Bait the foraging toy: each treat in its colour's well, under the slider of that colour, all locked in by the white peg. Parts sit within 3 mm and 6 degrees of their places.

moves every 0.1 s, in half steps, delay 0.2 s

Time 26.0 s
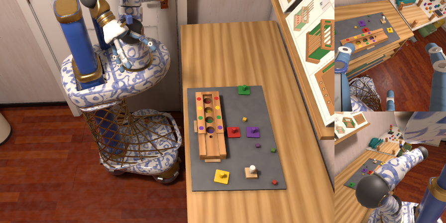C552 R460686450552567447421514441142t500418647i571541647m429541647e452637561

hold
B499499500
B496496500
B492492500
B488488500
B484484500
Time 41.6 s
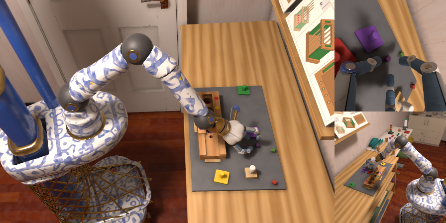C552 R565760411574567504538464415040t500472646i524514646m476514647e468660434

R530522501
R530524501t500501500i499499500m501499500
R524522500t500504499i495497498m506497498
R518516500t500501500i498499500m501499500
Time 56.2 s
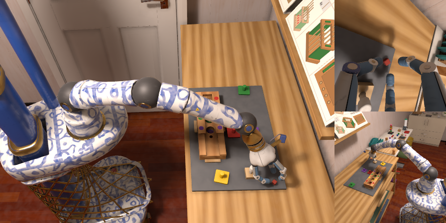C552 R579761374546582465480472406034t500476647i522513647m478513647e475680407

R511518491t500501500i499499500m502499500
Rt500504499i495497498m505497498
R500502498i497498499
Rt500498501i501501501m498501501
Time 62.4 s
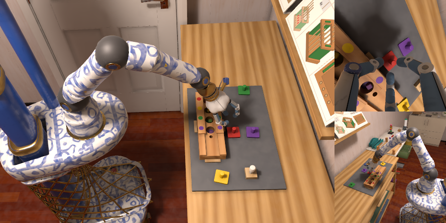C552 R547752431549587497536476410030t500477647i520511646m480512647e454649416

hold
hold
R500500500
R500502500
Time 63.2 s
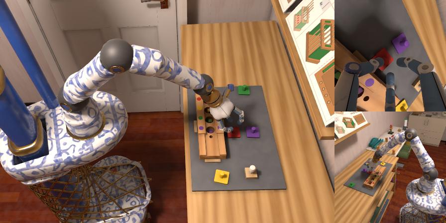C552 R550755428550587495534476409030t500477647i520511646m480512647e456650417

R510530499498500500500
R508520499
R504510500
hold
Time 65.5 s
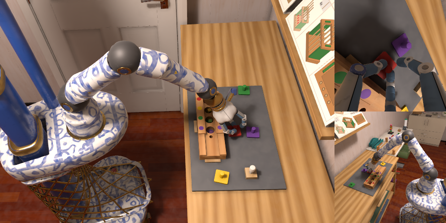C552 R552757427550586494533475409020t500484647i520511646m487508647e456651418

R415468446501500492500
R417494444501500492500
R430514453499500492500
R452526471
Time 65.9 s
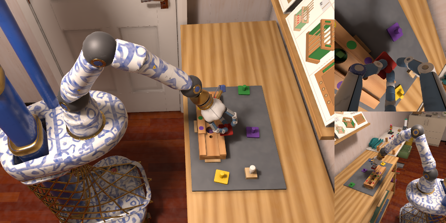C552 R539746419555583495532473409020t500484647i520511646m487508647e443642416

R473524487500500498500
R489516493
hold
hold
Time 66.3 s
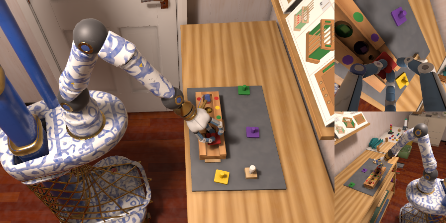C552 R529750413559581495531472409020t500484647i520511646m487508647e439638425

hold
R500506498502504502500
R500510498506508505500
R500510498504508504500
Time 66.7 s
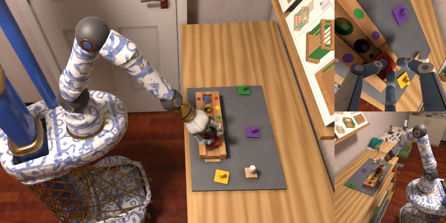C552 R528751412559581495531472409020t500484647i520511646m487508647e440638426

R498508500
R496508504500500500500
R496506500
R498508500502500504500
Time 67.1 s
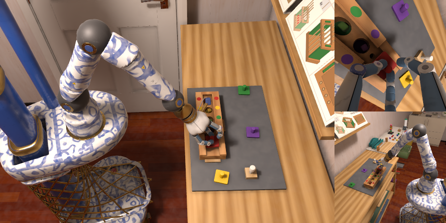C552 R528753412556582494527474407020t500484647i520511646m487508647e441639425

R502508500501500508500
R506508499499500512500
R508504499499500514500e499522422
R506502501501500510500e500518442
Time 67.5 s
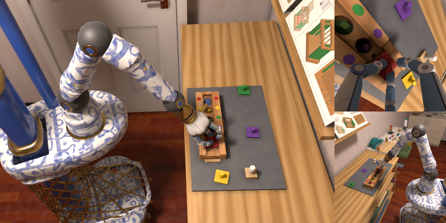C552 R528755412554584494528476407020t500484647i520511646m487508647e442640421

hold
hold
hold
Rt500501500m500499500
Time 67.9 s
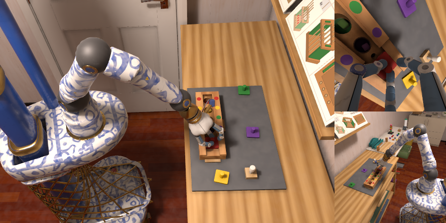C552 R529755412548588494529477407020t500484647i520511646m487508647e442643410

Rt500501500m500499500
Rt500499500m499500500
Ri501501500m499500499
Rt500498499i502501500m499501499
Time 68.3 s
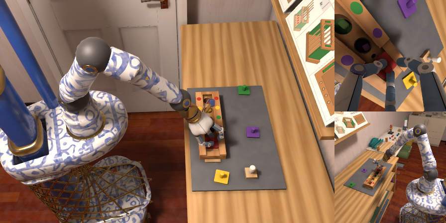C552 R529756412548587494530478407021t500484647i520511646m486509647e442643410

Ri501500500
R500500502i499499500
R503500514t500498500i497498500m498501500
R503500530i496498500
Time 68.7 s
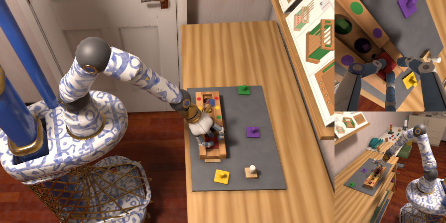C552 R529756412548587494530478407025t500482646i521512646m485510646e442643410

R503500549
R502500566
R500498586
R498498602
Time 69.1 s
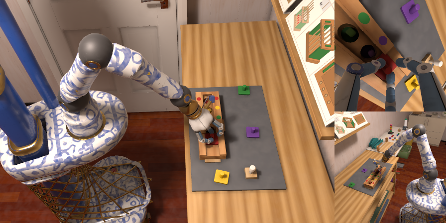C552 R529756420548587494530478407024t500480647i518510646m483511647e444642417

R500500608500500502500e515500552
R500500608e516506544
R500500602e516508544
R499500594e514508542
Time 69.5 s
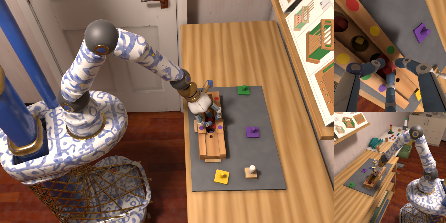C552 R529756439548588494530478407024t500480647i517510646m483511647e446641427

R499500578e513508531
R500500562
R500500544
R501500530
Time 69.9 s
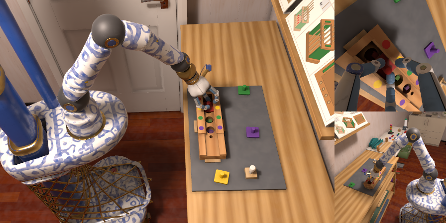C552 R529756459547588494530478407024t500480647i517510646m483511647e449643435

R501500514
R500500504
hold
Rm500499500
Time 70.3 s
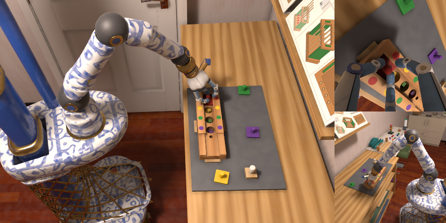C552 R529756466547588494530478407024t500480647i517510646m483511647e450644438

R500496498t500497500i503502500m497501500
R501478490500500498500
R500462476t500497500
R498466440499502494500
R497480403497504490500
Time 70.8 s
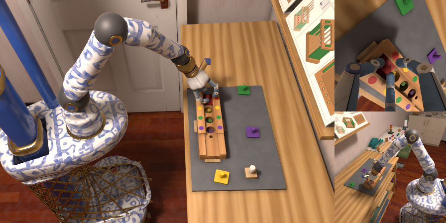C552 R530754465548588494530478407028t500478647i519511646m481511647e449643438

R497490383497506490500
R498496375497506490500e474486475
R498502373497506490500e482492476
R498504375497504490500e489496465
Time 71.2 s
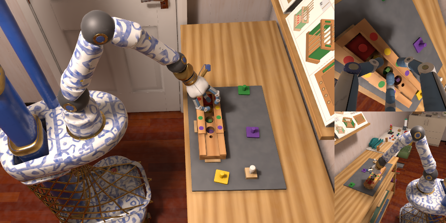C552 R529749447553584492526475407031t500476647i520512646m480512647e441638434

R498504393497504492500e493502445
R499504409497504494500e494510417
R500504418497504494500e490516399
R501504404497504490500e481524384
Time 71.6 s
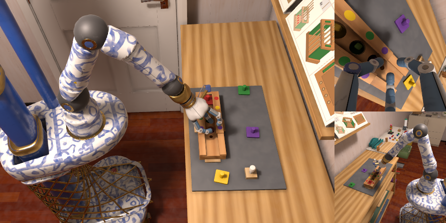C552 R529749421559580488521471406031t500476647i520512646m480512647e439638425

R503506386497504488500e474536375
R503510382497504490500e468546374
R504512392497504490500e463554382
R506512416497504490500e469554405
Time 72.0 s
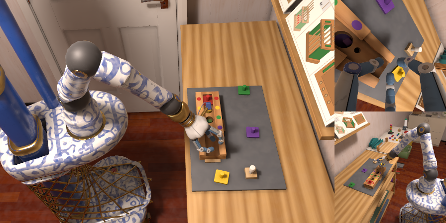C552 R529751401563576485516468407031t500476647i520512646m480512647e435643402

R505514442499504492500e479548430
R505510470e488530459
R501504490e496512484
hold
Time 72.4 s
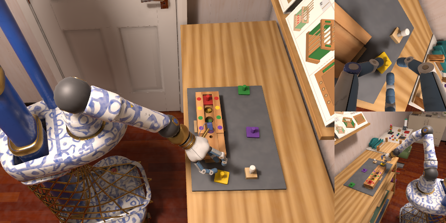C552 R530753382567572482512466407031t500476647i520512646m480512647e429653382

hold
R504514496e504520480
R511526493500502500500e506540462
R517534492e510554457
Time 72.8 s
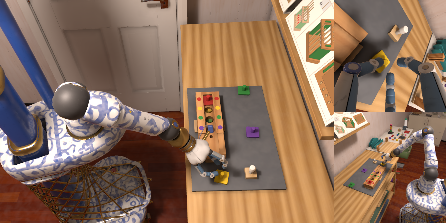C552 R530754381567572482511465407031t500476647i520512646m480512647e429656378

R519534494e510556459
R516528496e509548467
R512518497e506534476
R504510498
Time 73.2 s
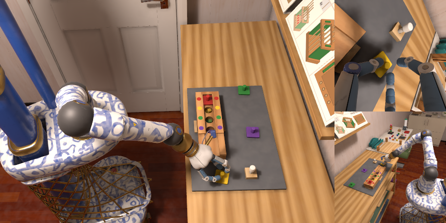C552 R533761379567572481510466407031t500476647i520512646m480512647e431665372

hold
R500500500
hold
hold
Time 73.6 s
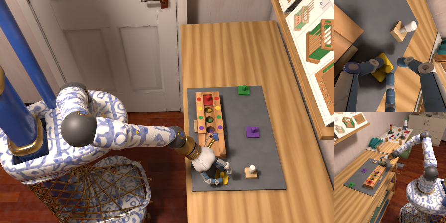C552 R535763379567572481510466407031t500476647i520512646m480512647e431669369

hold
Rt500508500m507496500
hold
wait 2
Rt500503499m503498499
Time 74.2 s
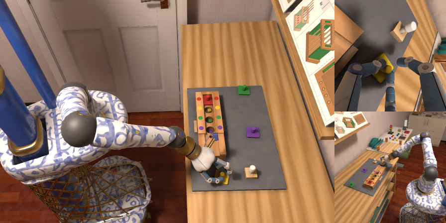C552 R535763379567572481510466407022t500483647i520512646m485509647e432669369

Rt500504499m504496498
Rt500505499m504495498
Rt500505499m505494498
Rm505493497
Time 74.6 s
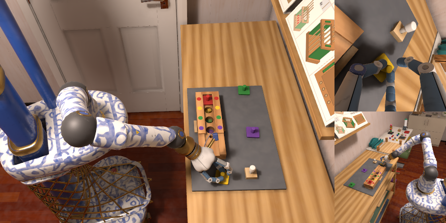C552 R535763379567572481510466407021t500484647i520512646m486509647e432669369

Rm506492496
hold
hold
R500478502e488492501
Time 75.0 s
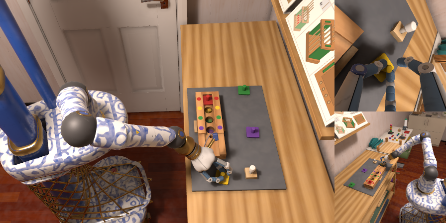C552 R535763379567572481510466407021t500484647i520512646m486508647e432669369

R497456512500496498500e478482504
R490446539498490496500e473470509
R483446571499482494500
R479454594499478492500e478484504
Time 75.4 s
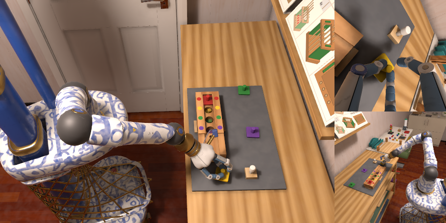C552 R534757381568571482512465407021t500484648i520512646m487508647e429668369

R476466604499476492500e483510488
R479482598499478492500e492530477
R482496583499480492500e501544470
R487508557501486494500e505548470
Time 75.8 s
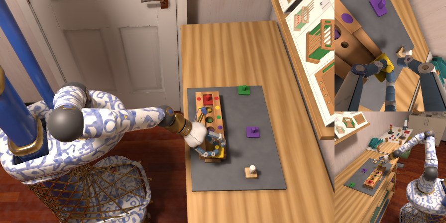C552 R530748401574567492524463410021t500484648i520512646m487508647e424664370

R493516531500490496500e507548473
R497512514e504532482
hold
hold
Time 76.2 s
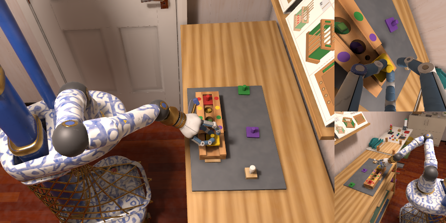C552 R528751412577564499531461413021t500484648i520512646m487508647e426675363

hold
R500508496506498501500
R498516496512496501500
R498514496
R500510498502498500500
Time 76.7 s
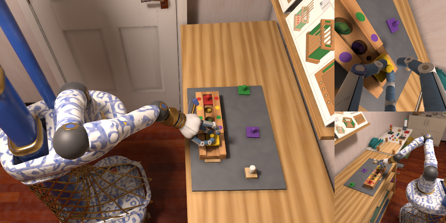C552 R527751412577564501532463413021t500484648i520512646m487508647e425676362

R498508500
R496506500
R498504500500500504500
R502506500501500508500
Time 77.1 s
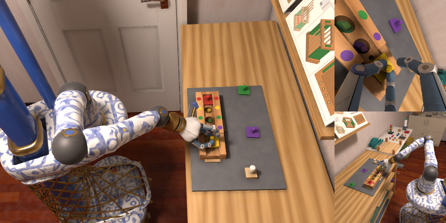C552 R527754412576564504534466412021t500484648i520512646m487508647e424679361

R506508501501500514500
R506508501500500516500
R506502501499500512500
R502500500
